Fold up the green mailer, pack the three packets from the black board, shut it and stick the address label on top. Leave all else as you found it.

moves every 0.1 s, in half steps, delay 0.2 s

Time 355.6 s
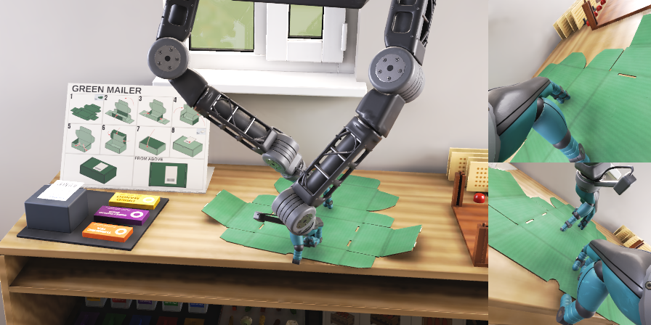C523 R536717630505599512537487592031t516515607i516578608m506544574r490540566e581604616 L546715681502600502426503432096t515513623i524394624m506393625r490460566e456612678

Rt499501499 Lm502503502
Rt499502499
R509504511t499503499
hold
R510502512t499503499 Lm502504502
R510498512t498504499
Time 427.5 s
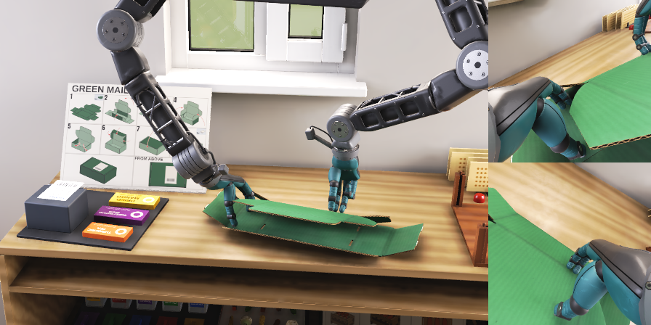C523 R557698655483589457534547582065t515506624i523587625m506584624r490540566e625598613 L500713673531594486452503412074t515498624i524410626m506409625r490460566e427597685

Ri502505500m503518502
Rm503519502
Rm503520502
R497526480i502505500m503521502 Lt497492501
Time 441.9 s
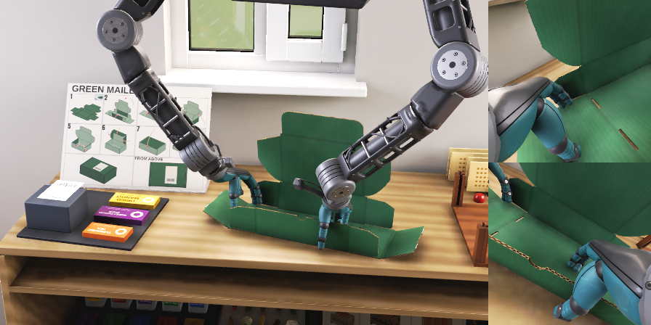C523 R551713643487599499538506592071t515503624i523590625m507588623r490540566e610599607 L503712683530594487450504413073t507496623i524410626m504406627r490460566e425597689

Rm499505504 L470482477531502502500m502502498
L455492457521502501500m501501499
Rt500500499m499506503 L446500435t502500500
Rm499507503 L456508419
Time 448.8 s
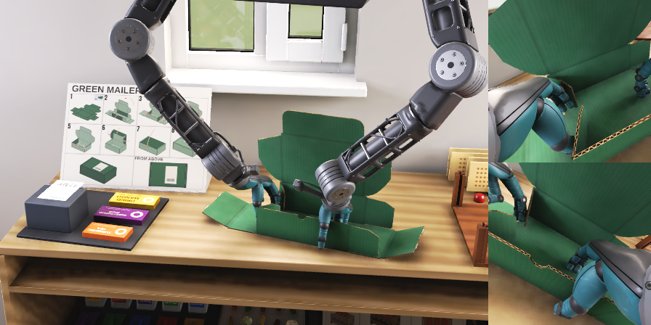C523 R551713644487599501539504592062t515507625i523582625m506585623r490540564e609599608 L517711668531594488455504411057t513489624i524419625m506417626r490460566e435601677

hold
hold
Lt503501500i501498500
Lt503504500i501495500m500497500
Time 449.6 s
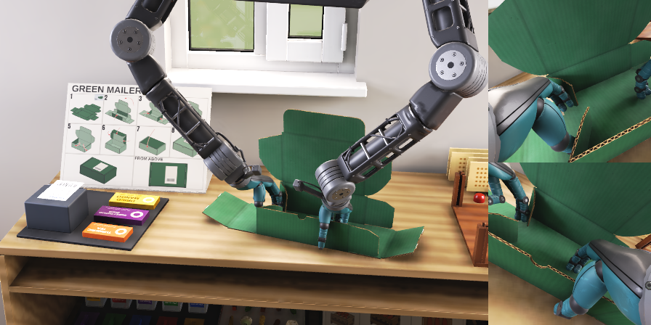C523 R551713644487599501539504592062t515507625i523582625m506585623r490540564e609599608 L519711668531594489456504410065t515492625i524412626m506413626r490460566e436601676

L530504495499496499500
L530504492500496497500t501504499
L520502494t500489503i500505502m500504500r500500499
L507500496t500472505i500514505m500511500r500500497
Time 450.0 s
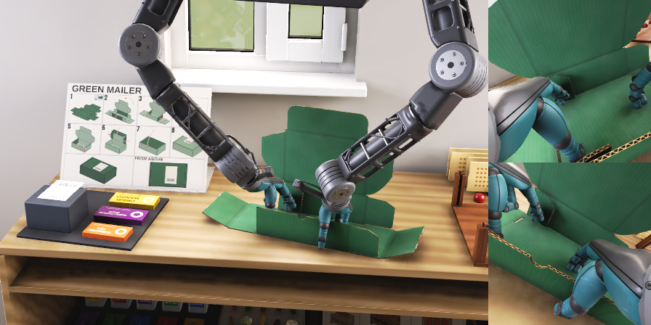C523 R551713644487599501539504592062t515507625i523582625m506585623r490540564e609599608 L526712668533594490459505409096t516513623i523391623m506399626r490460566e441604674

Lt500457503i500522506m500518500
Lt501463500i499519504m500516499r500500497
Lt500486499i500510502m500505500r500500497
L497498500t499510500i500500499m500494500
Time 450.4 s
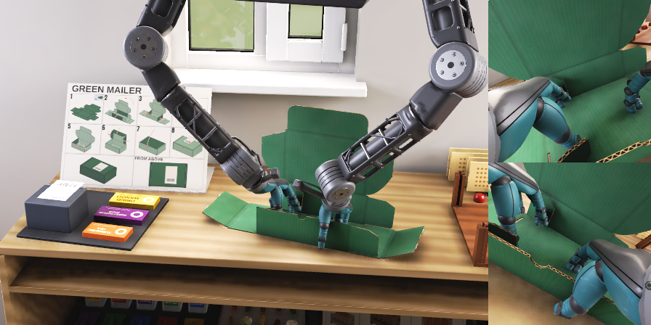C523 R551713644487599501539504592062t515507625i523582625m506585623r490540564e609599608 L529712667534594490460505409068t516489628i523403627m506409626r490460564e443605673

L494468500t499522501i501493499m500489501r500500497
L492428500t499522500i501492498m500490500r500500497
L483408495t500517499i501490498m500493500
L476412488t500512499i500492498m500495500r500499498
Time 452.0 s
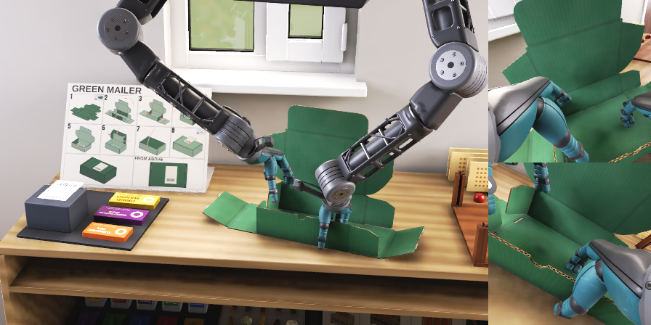C523 R551713644487599501539504592063t515507625i523583625m507585623r490540564e609599608 L524691666534594490460505409093t515508624i523401626m506399626r490460566e429594671

L446434554494498494500t500491499i501508499m500512500
L446436554494498494500t500490500i500511500m500511501
L449436556494498494500t500495500i500510500m500505500
L465436563496500496500t500495500i500505500m500504500
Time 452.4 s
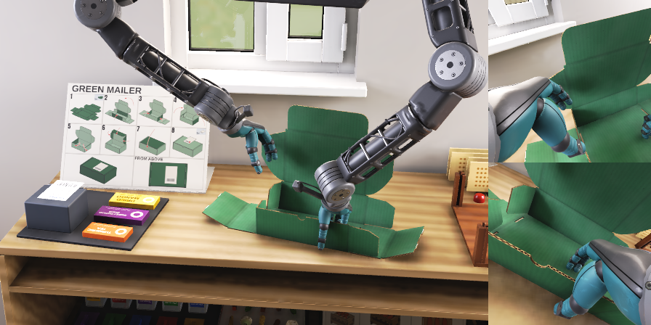C523 R551713643487599501539504592065t515507625i523585625m507588623r490540564e609599608 L513676678537592486460502408066t515494624i524411625m506414625r490460566e415583682

L488444568499500499500i500501500m500502499
L523472563t501486499i500505500m500508499r500500498
L554504548t500497500i500503500m500502500r499500500e518538504
L568528512t500501500i500501500m500499500r500500501e536566476
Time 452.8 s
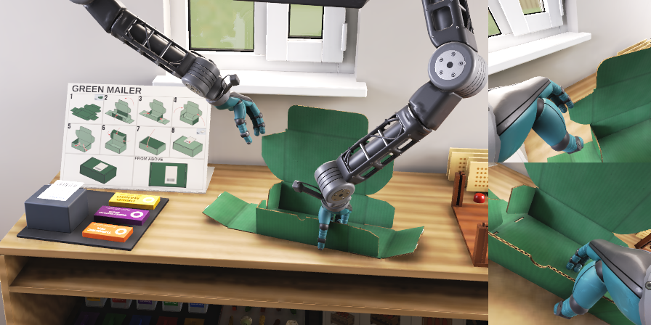C523 R551713643487599501539504592065t515507625i523585625m507588623r490540564e609599608 L507665690539591483461500408054t515488624i524419625m506419625r490460566e406571695

L562540476i500498500
L531530453m500498500
L499512452
L479506452
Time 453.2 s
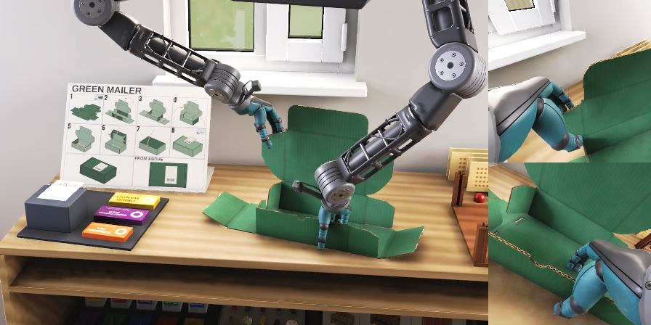C523 R551713643487599501539504592065t515507625i523585625m507588623r490540564e609599608 L521670693539591483461500408051t515486624i524420626m506420625r490460566e412582691

L478506454
L479504455
L481504457
L481504457
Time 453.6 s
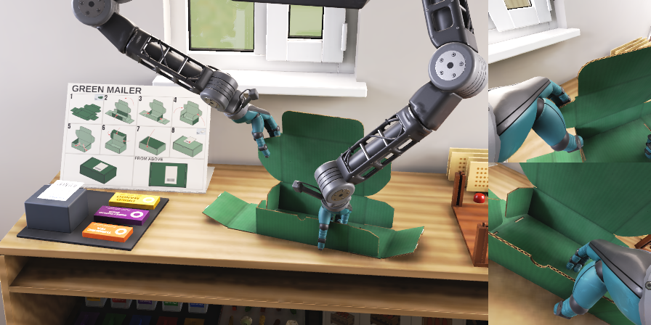C523 R551713643488599501539504592065t515507625i523585625m507588623r490540564e609599608 L518671683539591484461500408052t515486624i523420626m506420625r490460566e413582686

L484504462
L493500485
L502498510
L506496522
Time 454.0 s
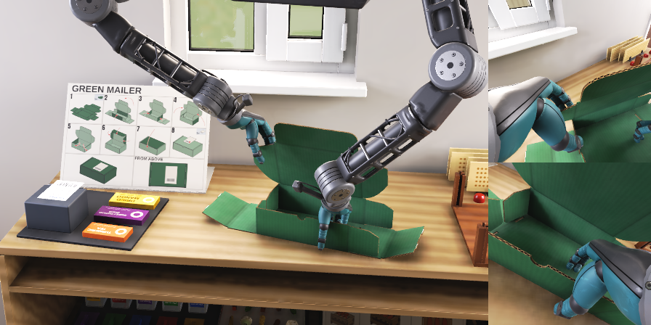C523 R551713643488599501539504592065t515507625i523585625m507588623r490540564e609599608 L514672675539591484461500408052t515486624i523420626m506419625r490460566e412580683

L508496521
L509494522
L505494524
L485490533
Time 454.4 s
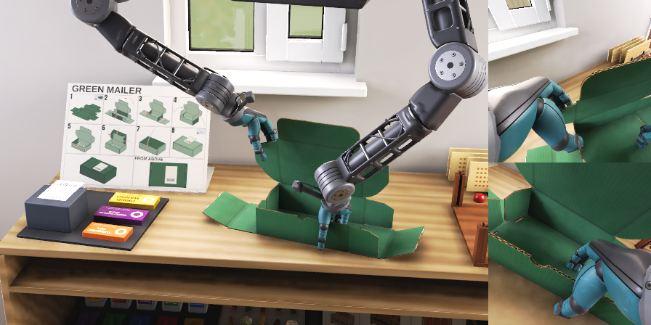C523 R551713643488599501539504592065t515507625i523585625m507588623r490540564e609599608 L516671679539591484461500408052t515486624i523420626m506420625r490460566e412581684

L461486541
L436480541
L426480532
L450488518
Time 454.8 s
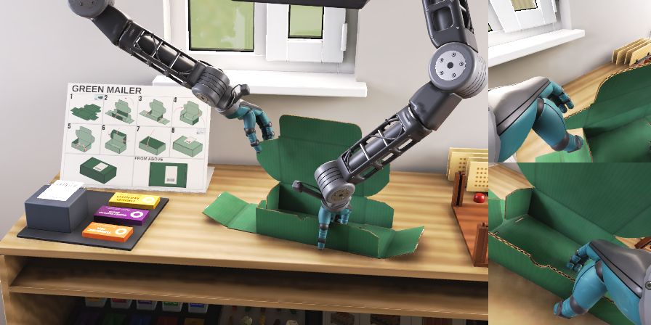C523 R551713643487599501539504592065t515507625i523585625m507588623r490540564e609599608 L511669687539591484461500408052t515486624i523420626m506420625r490460566e409578689

hold
hold
L497500497
hold
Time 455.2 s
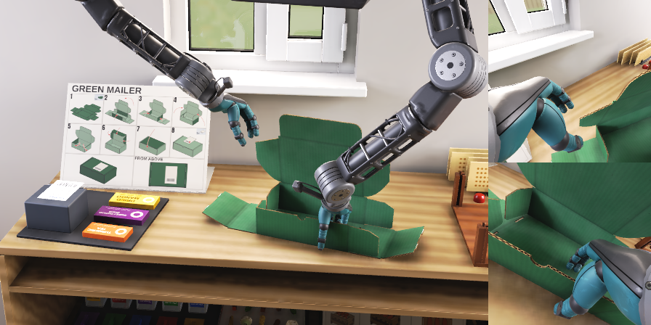C523 R551713643487599501539504592065t515507625i523585625m507588623r490540564e609599608 L503666691539591484461500408052t515486624i523420626m506420625r490460566e405569696

L510508501e507514501
L533520506
L546526513
L543524513
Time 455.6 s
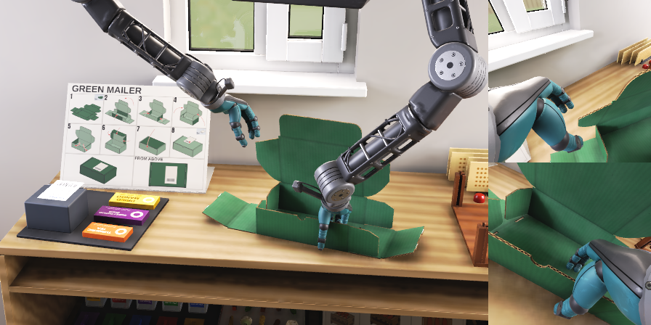C523 R551713643488599501539504592065t515507625i523585625m507588623r490540564e609599608 L505668691539591484461500408052t515486624i523420626m506420625r490460566e405570696

L530518515
L519508515
L512504517
L510504518
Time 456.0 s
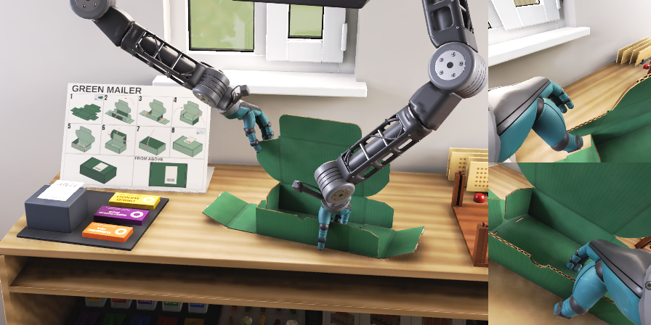C523 R551713643488599501539504592065t515507625i523585625m507588623r490540564e609599608 L513672694539591484461500408052t515486624i523420626m506420625r490460566e410579693

L506504514
hold
hold
hold
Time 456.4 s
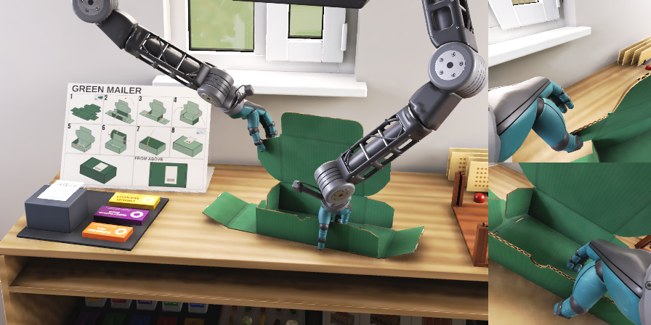C523 R551713643488599501539504592065t515507625i523585625m507588623r490540564e609599608 L516673698539591484461500408052t515486624i523420626m506420625r490460566e411581693

hold
hold
L497500494
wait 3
R495522482 L455502498t500494500i500510500m500510500
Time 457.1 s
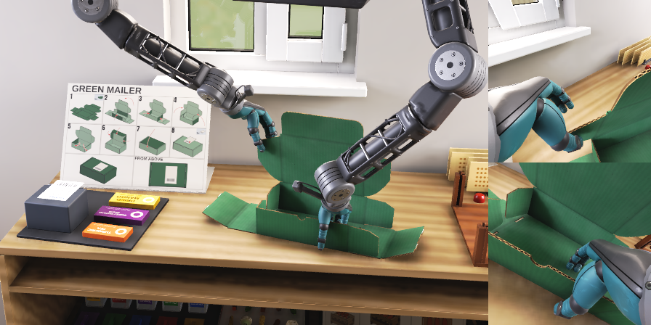C523 R551713643488599501539504592065t515507625i523585625m507588623r490540564e609599608 L515673697539591484461500408052t515486624i523420626m506420625r490460566e411581693

R494522478 L414506498500502500500
L413516489504510501500i500505500m500505500
L440528479510518501500t500496500i500503500m500503500
R495520482 L458532468513524504500t500496500
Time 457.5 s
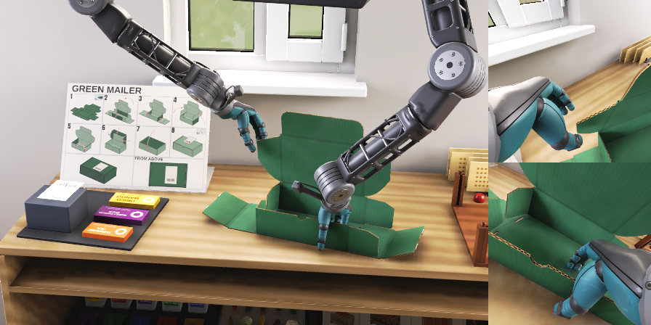C523 R551713642488599502539503592067t515507625i524587625m507590623r490540564e608599608 L506673697539591484460500408041t515483624i524427626m506427625r490460566e407575696

L467530463516528504500
L471530461517530505500t500497500i500503500m500502500
L471530461517530505500t501490498i500506499m500505499r500500498
Rr500500501 L472530462517530505500t500496499i500502499m500502499r500500499
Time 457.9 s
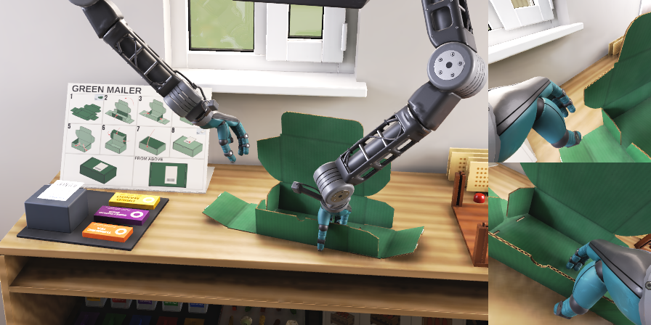C523 R550713642488599502539503592067t515507625i524586625m507592623r490540564e608599607 L496680692534593486445508417034t515478624i524430626m506430625r490460566e406572697

L471528461516530504500t500501500i500498500m500499500
L471528461516532504500r500500501
L471530464518532504500
L474528475518530504500
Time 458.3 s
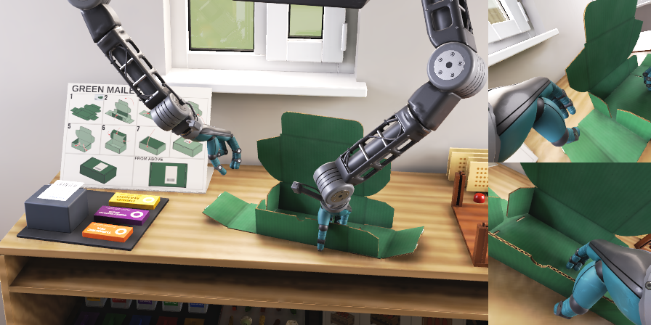C523 R550713642488599502539503592067t515507625i524586625m507592623r490540565e608599607 L490686684529595491427516433026t515473623i524433625m506432624r490460565e407574696

L476526485517528502500
L480522498518528498500
L485518505520528497500
L486516512521528495500
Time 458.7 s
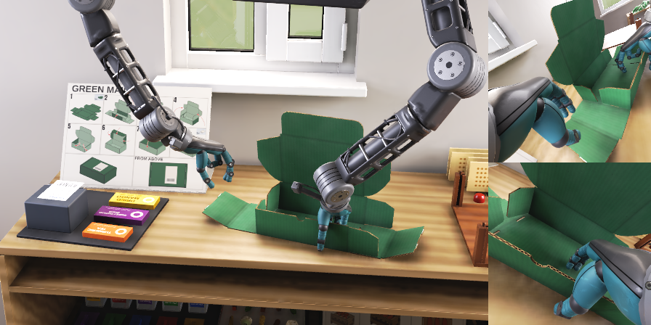C523 R550713642488599502539503592067t515507625i524586625m507592623r490540565e608599607 L484692679525597499414522454031t515476624i524430625m506430625r490460566e409577697

L486516514520528494500
L488518516520528494500
L489520514521526495500
L492530512514518497500
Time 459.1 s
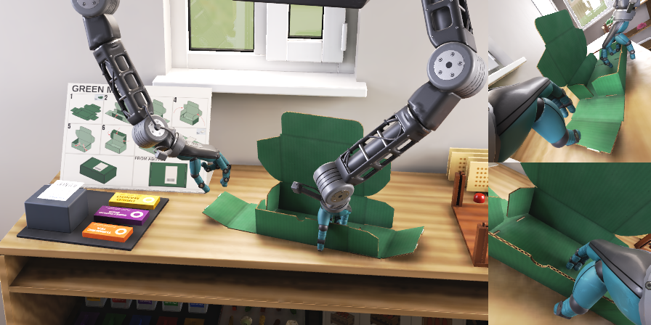C523 R550713642488599502539503592067t515507625i524585625m507592623r490540565e608599607 L482696681530595508408531478031t515476624i524430625m506430625r490460566e410579701

L495538509508510497500
L500544503504506498500
L501546499e530538504
L501530499e521524507
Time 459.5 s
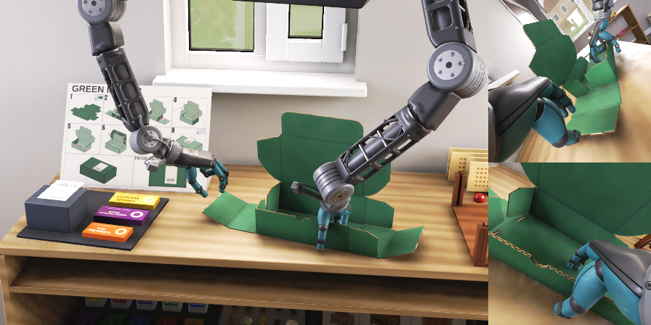C523 R550713642488599502539503592067t515507625i524585625m507592623r490540565e608599607 L481702685535593514407536495031t515476624i524430625m506430625r490460566e414585702

hold
hold
hold
L496516496
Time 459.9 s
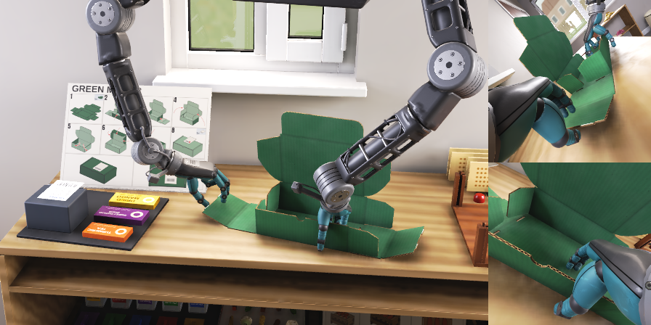C523 R550713642488599502539503592067t515507625i524585625m507592623r490540565e608599607 L481709685535592515407536496031t515476624i524430625m506430625r490460566e418590703

L498528493
L515518487e518520504
L528498482e509508505
L535480478500502503500
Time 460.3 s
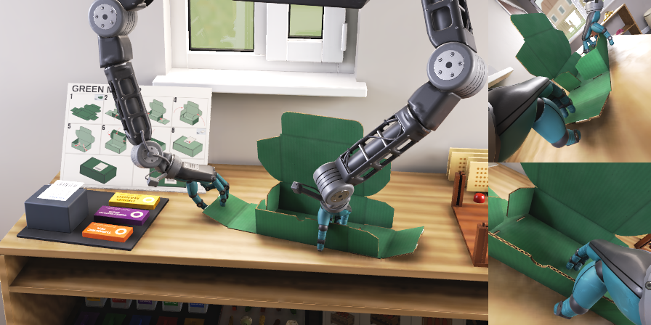C523 R550713642488599502539503592067t515507625i524585625m507592623r490540565e608599607 L481712684535593514407536496031t515476624i524430625m506430625r490460566e420592702

L535466469500504503500
L530456471500508503500
L528450474499512501500t500499500
L528446477499516501500
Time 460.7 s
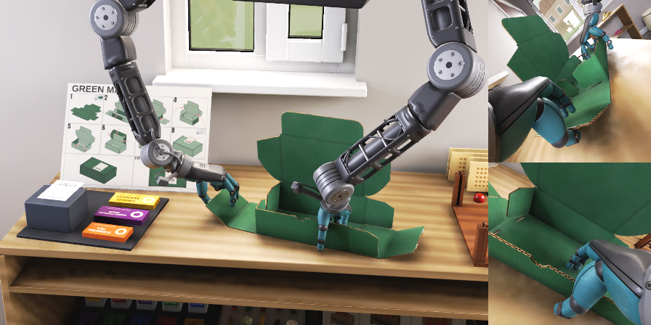C523 R550713642488599502539503592067t515507625i524585625m507592623r490540565e608599607 L487709681534593514406535497032t515477624i524430625m506430625r490460566e420592702

L531448479500520500500
L532450481500520500500t501498500
L536454479500520500500
L542458476500516500500t501497500
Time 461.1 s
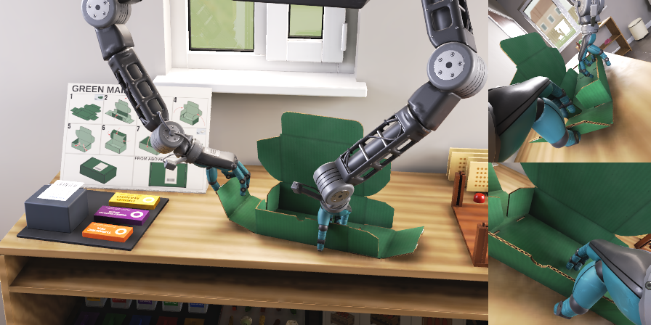C523 R550713642488599502539503592067t515507625i524585625m507592623r490540565e608599607 L495697675534593510406534509033t514478624i524430625m506430625r490460566e415586705

L548464476499512499500
L550470473499508499500t501496500
L555476475e505510460
L556484473e509514447
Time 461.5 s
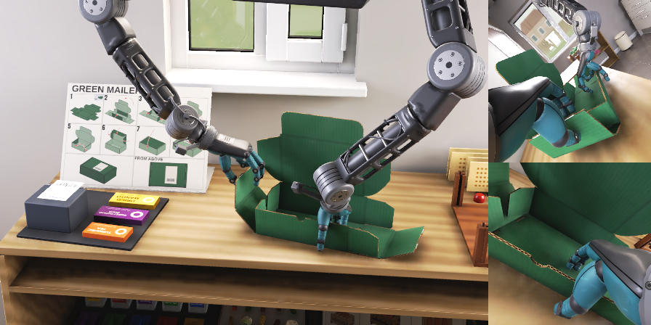C523 R550713642488599502539503592067t515507625i524585625m507592623r490540565e608599607 L505688670535593505408534520033t514478625i524430625m506430625r490460566e414584705

L556492473t501497500
L556500473
L556508473
L555520475
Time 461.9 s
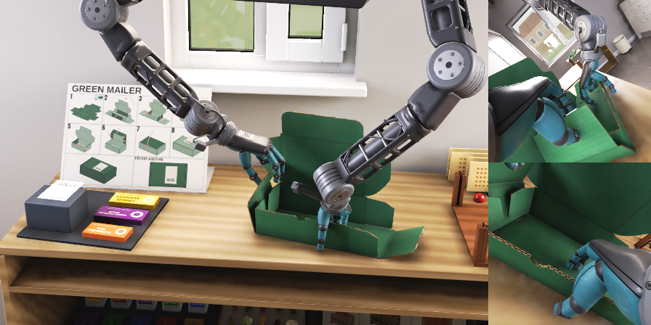C523 R550713642488599502539503592067t515507625i524585625m507592623r490540565e608599608 L515684666536593505408534522031t515476625i524430625m506430625r490460566e416587696

L548526479t501499499
L528518485
L508508494
hold
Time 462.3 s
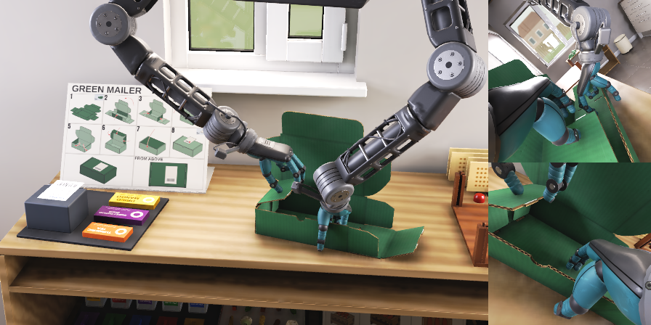C523 R550713642488599502539503592067t515507625i524585625m507592623r490540565e608599608 L529688660536593505408534522030t515475625i524430625m506430625r490460566e423594686

hold
R497520489 L464478515490496499500t500501500
R500520492 L430456536480492498500t500494499i500504499m500503499r500500499e447458590
R498522493 L408458548482494499500t501484496i499509498m500508498r500500497e446446606
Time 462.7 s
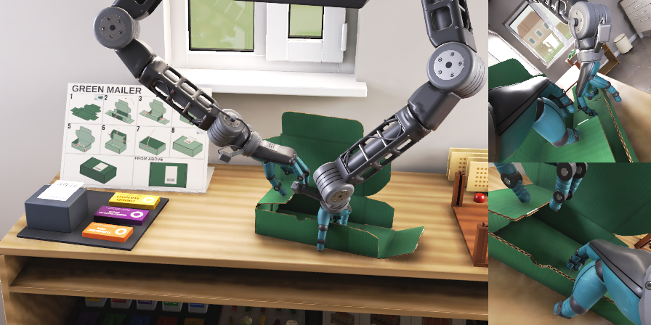C523 R550713642488599502539503592067t515507625i524585625m507592623r490540565e608599608 L530689659536593505408534522030t515475624i524430625m506430625r490460566e425595685

L411466545489496497500t502474491i499514496m500513495e457442597
L406478543494498497500t502479493m500510497r500500497e468442586
L403490541497500497500t499513504i501494502m500495503r500500502e475444573
L400500538498504496500m500491504r500500503e482452560
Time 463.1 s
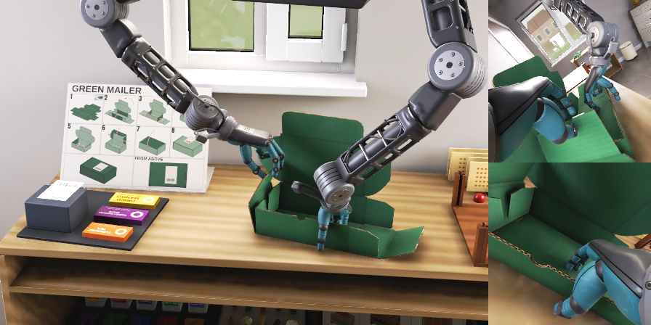C523 R550713642488599501539503592066t515507625i523583625m507591623r490540565e608599608 L513680668537593496408537514008t516461621i523438624m506438623r490460564e414584705

L400510532498506496500e490462551
L407530528498504493500e507488545
L421554527498502490500e525520538
L454578517498502490500e547558529
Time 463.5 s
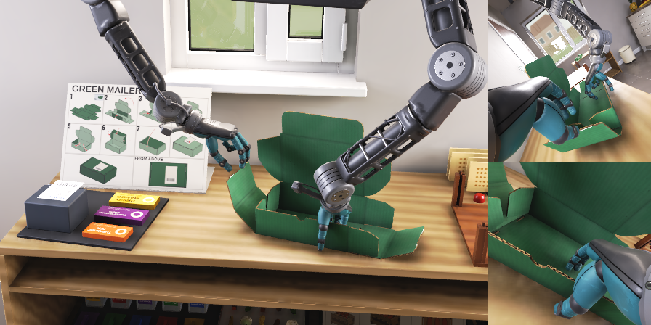C523 R550713642488599502539503592065t515507625i523583625m507591623r490540565e608599607 L492680676539592494409540515023t515471624i524433625m506433625r490460566e410574718

L483588506497500492500e561578514
L499560501498500496500
hold
hold
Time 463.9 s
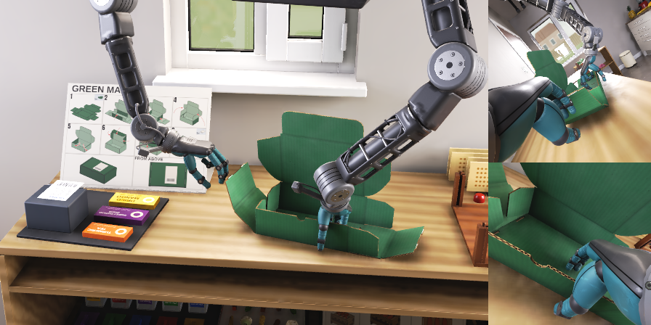C523 R550713642488599502539503592065t515507625i523583625m507591623r490540565e608599608 L482695680546588492413547515026t515474625i524433625m506433625r490460566e419584724

hold
L524502487
L546502478
L557498475500500497500
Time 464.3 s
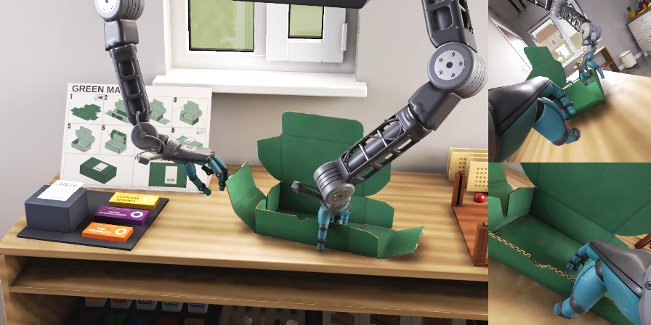C523 R550713642488599502539503592065t515507625i523583625m507591623r490540565e608599608 L482698680546588492413547515026t515474625i524433625m506433625r490460566e421586724

L552494478500500494500
L549490478498500490500
L545486479498500487500
L543488478497500486500
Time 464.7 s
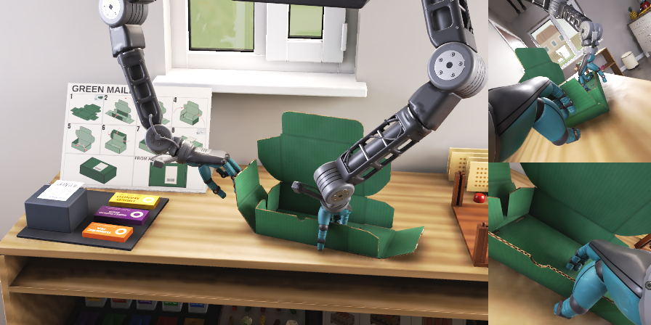C523 R550713642488599502539503592065t515507625i523583625m507591623r490540565e608599608 L493697675548587492414549515026t515474625i524433625m506433625r490460566e424590723

L542494479497500483500
L541500481497500483500
L538502484497500486500
L532506486498500490500
